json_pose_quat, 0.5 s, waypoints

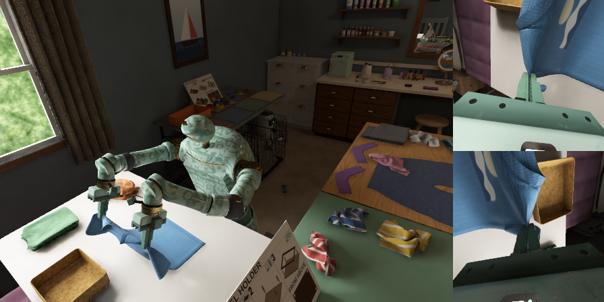R 703 -106 202, 41 0 -91, 91 1 41, 3. L 702 166 202, 41 0 -91, -91 0 -41, 3. Base. Camera 1036 811 920, -69 -54 -49, -59 80 -6
{"right": {"position": [0.703, -0.106, 0.202], "rotation": [0.149, 0.688, 0.695, 0.146], "gripper": 0.003}, "left": {"position": [0.702, 0.166, 0.202], "rotation": [0.147, -0.690, 0.693, -0.149], "gripper": 0.003}, "base": [0.000, 0.000, 0.000]}

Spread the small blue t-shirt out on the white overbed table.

{"right": {"position": [0.702, -0.126, 0.295], "rotation": [0.232, 0.665, 0.671, 0.231], "gripper": 0.001}, "left": {"position": [0.701, 0.147, 0.296], "rotation": [0.233, -0.666, 0.670, -0.232], "gripper": 0.002}}
